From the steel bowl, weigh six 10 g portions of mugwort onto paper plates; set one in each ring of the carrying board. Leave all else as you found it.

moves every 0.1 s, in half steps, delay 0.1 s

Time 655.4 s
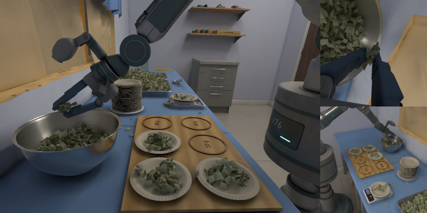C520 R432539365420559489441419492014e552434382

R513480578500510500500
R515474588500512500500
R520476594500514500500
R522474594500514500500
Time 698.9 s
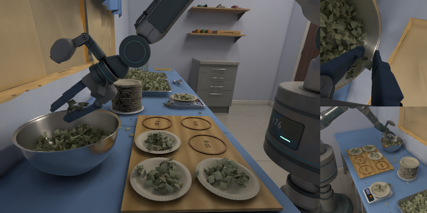C520 R432539362420559488442419491024e551435381

R519518466500500500491
R532536448
R520534515
R495510594
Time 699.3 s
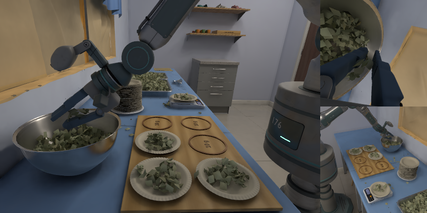C520 R436544355420559488442419491015e551436377

R496498544
R511496435
R508496459
R490492567
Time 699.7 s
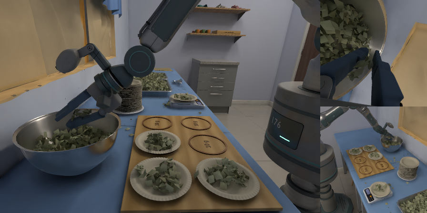C520 R436545357420559487442419491015e551437379

R480476578
R483460490
R494464441
hold
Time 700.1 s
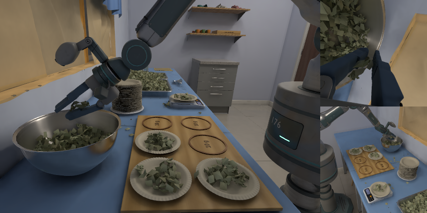C520 R432540363420559488442419491015e551436383

R502496498
hold
hold
hold
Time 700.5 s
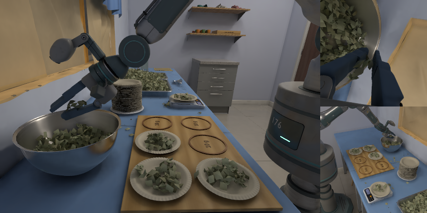C520 R432539362420559488442419491015e551435380

hold
R504494513
R504490527500504500500
R507486548500506500500
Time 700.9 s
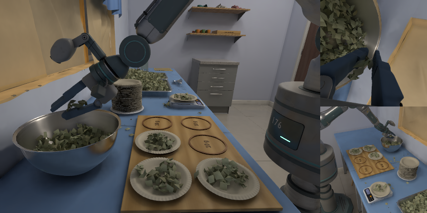C520 R432539363420559488442419491015e551435381

R508482562500508500500
R512478580500510500500
R516474590500512500500
R522474596500514500500
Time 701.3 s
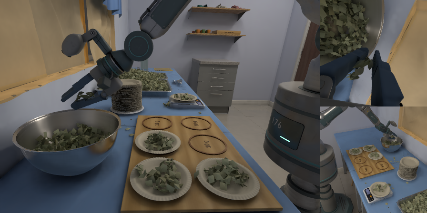C520 R434536376419559493441419495015e553431386

R521472598500514500500
R524474597500514500500
R524474597500514500500
R528478596500514500500
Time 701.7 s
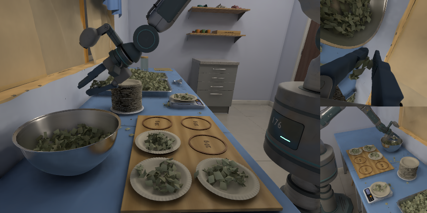C520 R438531395419559500441419501015e556426394

R532478595500516500500
R535482594500516500500
R537484593502516500500
R540492592502514500500
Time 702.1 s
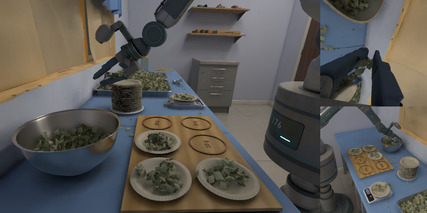C520 R444528414419559508442419507015e560421402

R542494591500514500500
R544496592500516500500
R546496591500516500500
R551498588502516500500
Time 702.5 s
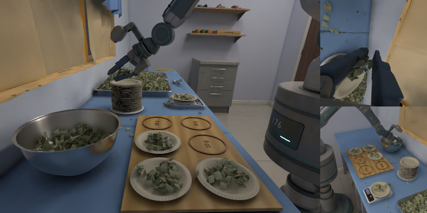C520 R452527433421559516443419513015e564418409

R551496587502516500500
R555498585500516500500
R557498583500516500500
R559496582500516500500
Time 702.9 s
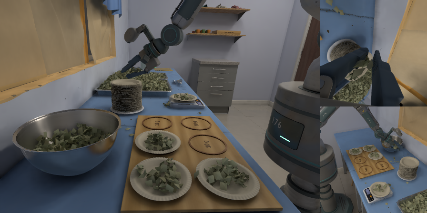C520 R462527450423559524444419519015e568415416

R562496580502516499500
R564498579502516499500
R566498577502516499500
R568496575500516500500
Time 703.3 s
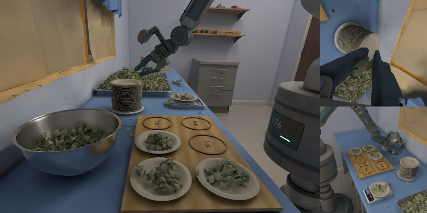C520 R473527467426559533446419524015e573413422

R572496573500516500500
R573500571500516500500
R573504568502516499500
R576512565502518499500
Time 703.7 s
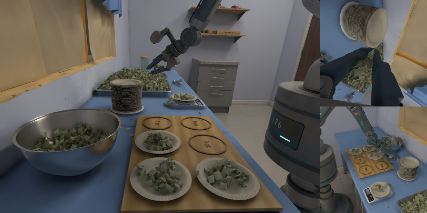C520 R487527482430559540449419530015e579411429

R575520562500518500500
R577530557500516500500
R575536555500516500500
R576544551502516499500
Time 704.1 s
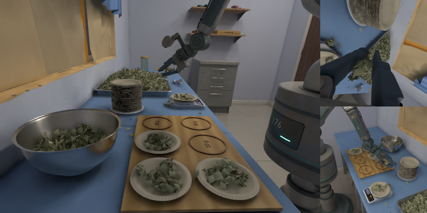C520 R502533494434559547453419535015e582412435

R575546548502516499500
R577548544502514499500
R576548543500514500500
R577550541500516500500
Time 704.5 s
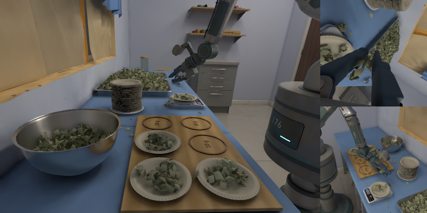C520 R517542504440559554456419539015e583416444

R575552536500516500500
R561556527501512499500
R544556517500508497500
R526544508488504489500
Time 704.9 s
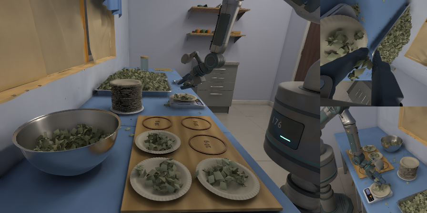C520 R530554511445559559460419543015e584423453

R513524498478502480504
R508506494472502475500
R505502491470500473517
R501498499469500472500
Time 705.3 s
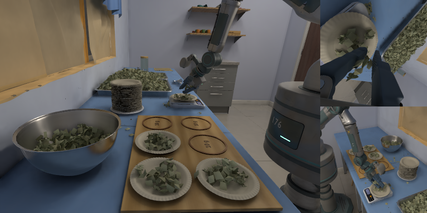C520 R532559512455574550451432555027e585424454

R493494507470500473518
R487492515470500473500
R484496518472500475510
R488496513481500483500
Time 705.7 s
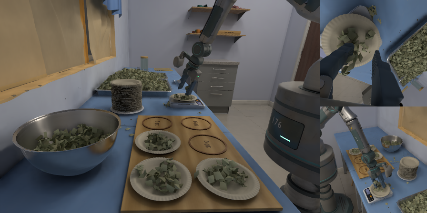C520 R530559514470590533440455566055e586422453

hold
hold
hold
hold
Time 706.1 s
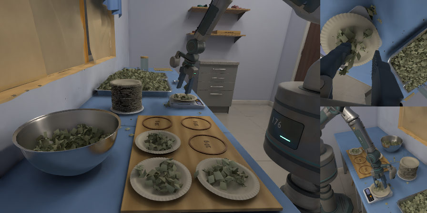C520 R529559515475593528438463569056e585424454

hold
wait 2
R503496497
hold
R501496496
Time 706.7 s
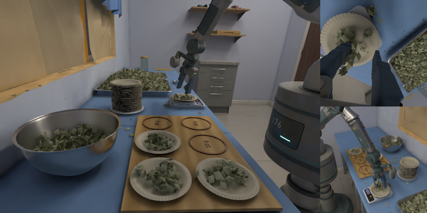C520 R529559515475593528438463569056e585424454

hold
hold
hold
R510480480500498500503
R517466457499496499507
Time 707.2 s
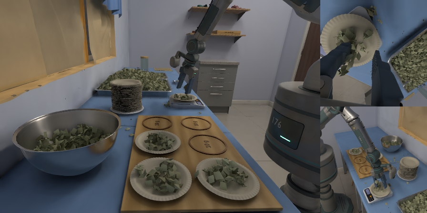C520 R529559515475593528438463569056e585424454

R527468431499494499500
R533490416499494499511
R537504411499494499500
R538506411497494497504
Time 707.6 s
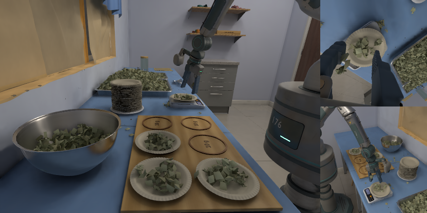C520 R534555501475593526435464567068e588416448

R541504412497492497500
R541504417497494497500
R528502445
R510498476499498499500
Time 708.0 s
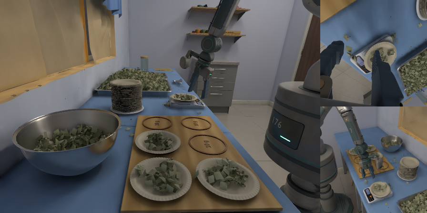C520 R542556484475594524432465564072e589411442

hold
hold
hold
hold
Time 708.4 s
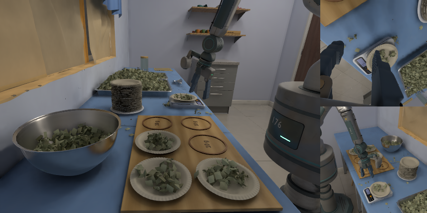C520 R543556483475594523431466564072e589410441

hold
R501498499
R503500497500498500500
R503506492500488494500
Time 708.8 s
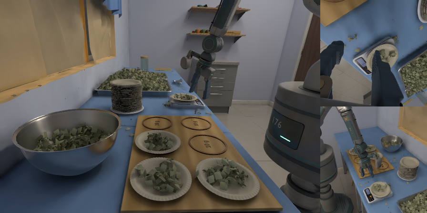C520 R543556483475594523431466564072e589410441

R502512485500474489500
R501516483498466486500
R502518483497464487500
R502518482495462489500
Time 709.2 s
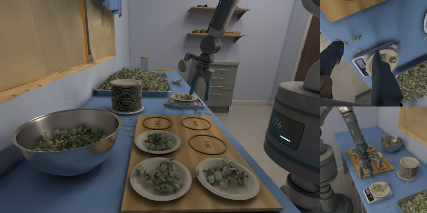C520 R543559481479596519418472551072e587411441

R502518480495462491500
R502516481495464491500
R501516482494464492500
R502518482494464494500
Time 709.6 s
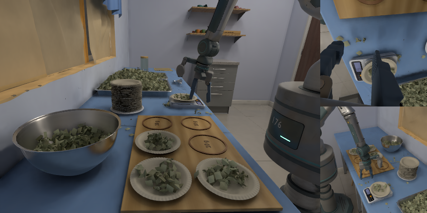C520 R543563478482598511406480529072e585414443

R501518483493464496500
R502516481493464497500
R501516482494466499500
R503510488496478500500
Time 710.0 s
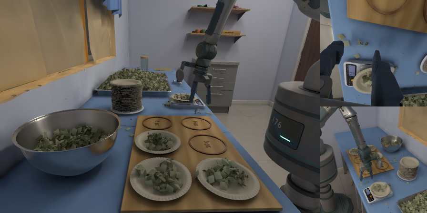C520 R543567474484599502401484505072e584417446

hold
hold
hold
R502514494500502494484
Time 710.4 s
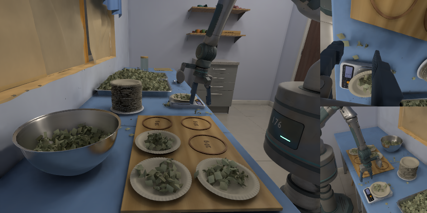C520 R543569473484599500401484499072e583419447

R502532490500504490474
R502542488500506490500
R502536492500506494500
R504526496
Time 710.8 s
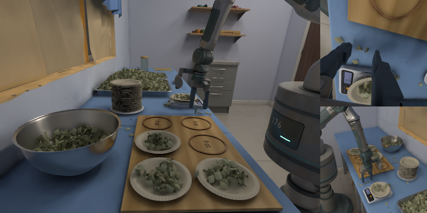C520 R543575472489599500401489502046e579423447

R504520498
R502516498500500500500
R502516498
R502510498
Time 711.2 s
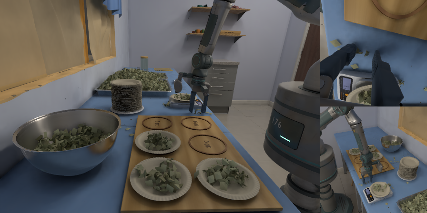C520 R543580472490600500401490503046e577427449

hold
hold
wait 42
R502500502
R502502504
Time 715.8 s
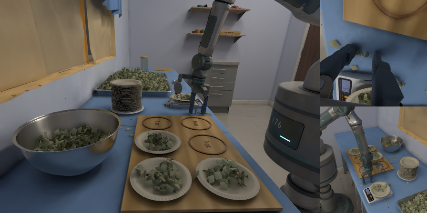C520 R543581472490600500401490503046e576428450

R502502504
hold
hold
hold
hold
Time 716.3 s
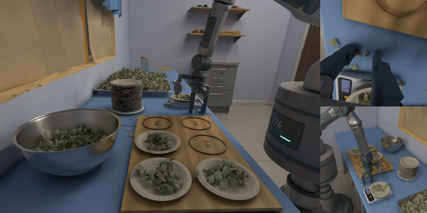C520 R543581473491600500400491503046e576429450

hold
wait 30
R502498498500500502492
R508498498500500504500
R514496498500500506483
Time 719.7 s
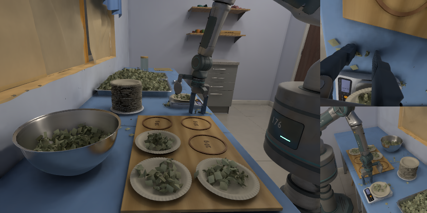C520 R543581473490600500401490503045e576429450

R516496498500500506500
R518496497500500506492
R518498497500500506500
R516498500500500506493
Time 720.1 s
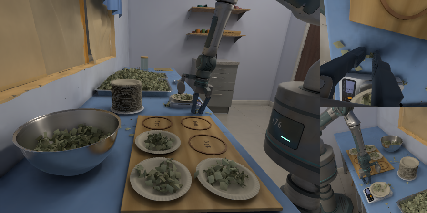C520 R547581472487599500401487503021e578427451

R516498497500500506500
R516498497500500506495
R516500497500500506500
R514500500500500506500
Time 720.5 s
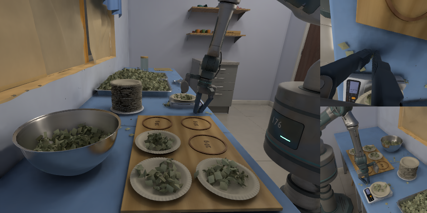C520 R549581472483599500401483503007e580427453

hold
hold
R502498496
R502496496
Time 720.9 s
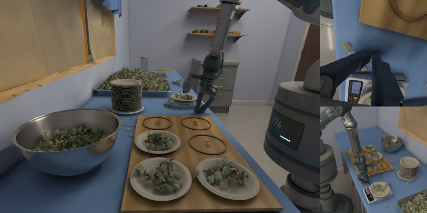C520 R551581473481598500402481503007e582427454

R502490498
R504482498
R504476498
R504470496
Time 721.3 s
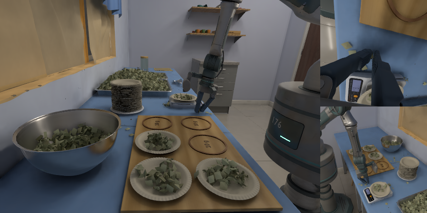C520 R551579473481598500402481503007e582425453

R502466498
R502466498
R502478498
hold
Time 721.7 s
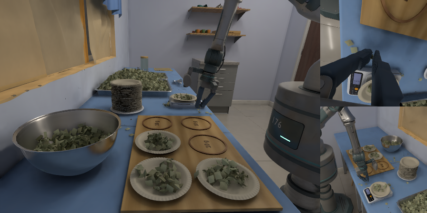C520 R551573472481598500402481503007e585421451

hold
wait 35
R510492498
R518486497
R524482497
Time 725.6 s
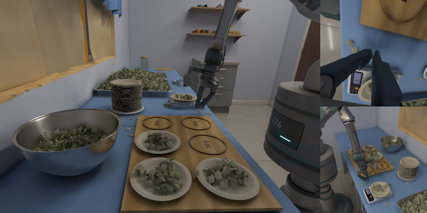C520 R551573472481598500402481503007e586420450

R522484495
R514488498
hold
hold
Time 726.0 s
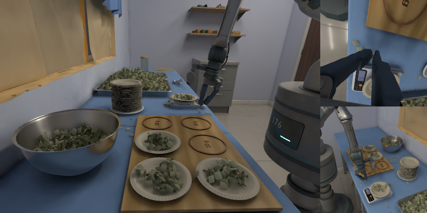C520 R554570472481598500402481503007e589417450

hold
hold
hold
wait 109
R498472508502514502500
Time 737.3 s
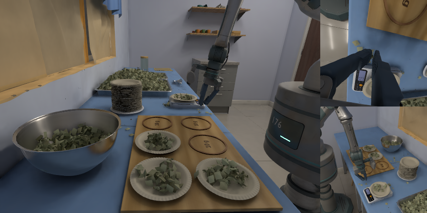C520 R555570472481598500402481503007e589417450

R491448520502530504500
R476446541502538506500
R465466557503538506500
R455484570503538506500
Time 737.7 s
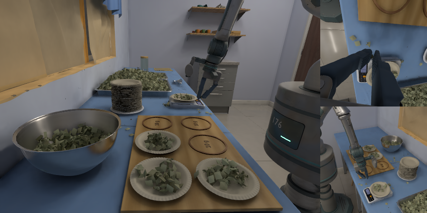C520 R551562478479598505405478521007e592412446

R451490575503538505500
R452492577504538505500
R454492577505538507500
R455492577506540508500
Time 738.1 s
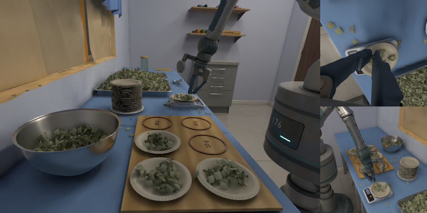C520 R541560493478597512414474544007e589416449

R457496575507540508500
R464514565504540507500
R472530549501536504513
R482520531501524502500
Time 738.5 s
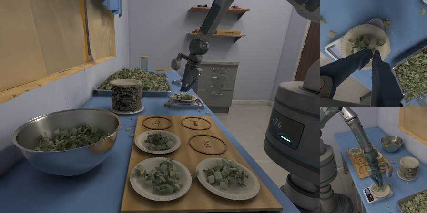C520 R533562507478595521430470565007e586422453

R486496520501510501527
R488480513
R488482516
hold
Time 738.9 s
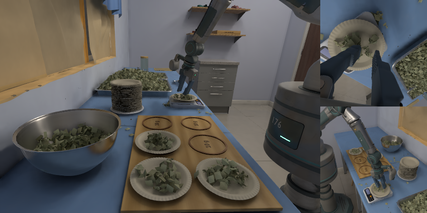C520 R529562512479595522435469570034e584426455

R497496503
hold
hold
hold
R511476485510488498503
